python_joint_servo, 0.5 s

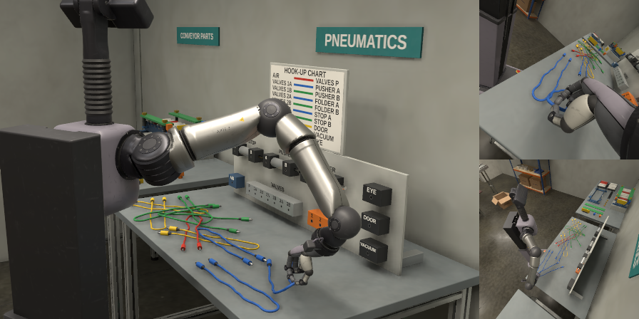R joints 126 45 -65 90 -134 83 12, 158 -475 925, -18 11 -98, 46 89 1, 0, tips 15 30 91, 16 43 93, 6 38 53, -8 37 47. Torso joints 824. Base. Camera -916 -951 1488, 84 49 -23, 50 -86 1
arm.servo_j([2.197, 0.789, -1.141, 1.569, -2.331, 1.448, 0.202])
arm.gripper.move(0.000)
arm.move_thumb(0.015, 0.030, 0.091)
arm.move_index(0.016, 0.043, 0.093)
arm.move_middle(0.006, 0.038, 0.053)
arm.move_ring(-0.008, 0.037, 0.047)
torso.move(0.824)
base.move(0.000, 0.000, 0.000)

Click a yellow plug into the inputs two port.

arm.servo_j([1.977, 1.085, -0.883, 1.194, -2.398, 1.433, 0.289])
arm.move_thumb(0.019, 0.055, 0.072)
arm.move_index(0.022, 0.020, 0.070)
arm.move_ring(-0.009, 0.037, 0.047)
